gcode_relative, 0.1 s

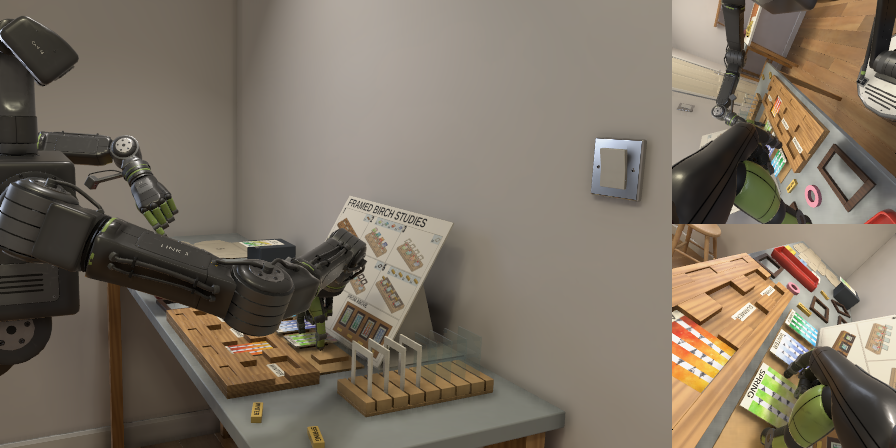R 533 -34 22, 0 2 -100, -2 100 2, 47, tips 15 5 124, 15 90 126, 6 43 74, -10 41 66, -21 39 59. L 318 334 171, 44 -3 -90, 8 100 1, 64, tips 15 7 124, 15 -100 125, 6 -44 75, -10 -40 66, -22 -39 59. Base. Camera 19 -1223 461, 42 89 -16, 91 -42 3

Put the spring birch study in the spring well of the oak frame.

T1 G91 G1 X0.0 Y0.0 Z0.0 A0.0 B0.0 C0.0 S37.7
T1 M100 (thumb) 0.0 1.9 0.0
T1 M100 (index) 0.0 -2.4 0.0
T2 G91 G1 X0.0 Y0.0 Z0.0 A0.0 B0.0 C0.0 S63.4
